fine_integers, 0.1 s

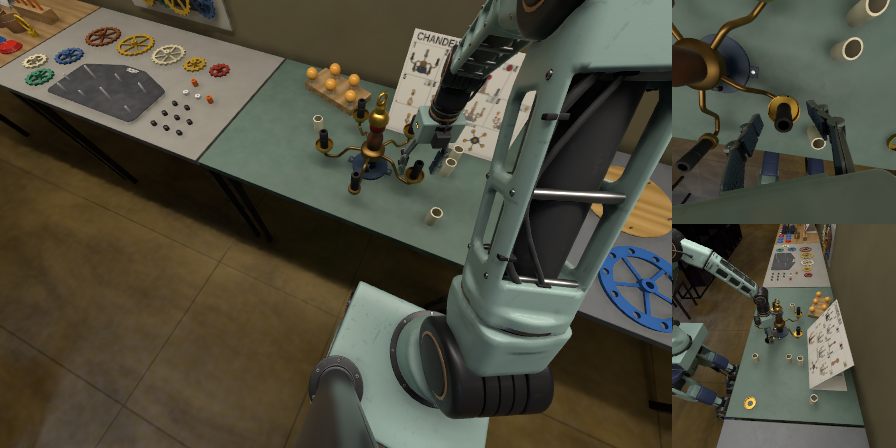R 485 137 120, 0 0 -100, 45 -90 -1, 78. Base. Camera -23 161 682, 40 18 -90, 42 -91 0
48531,13675,12024,-30527,-7173,49,7792,0,0,0

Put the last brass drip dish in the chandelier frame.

48556,13137,16424,-30809,-5834,45,8187,-3,1,1
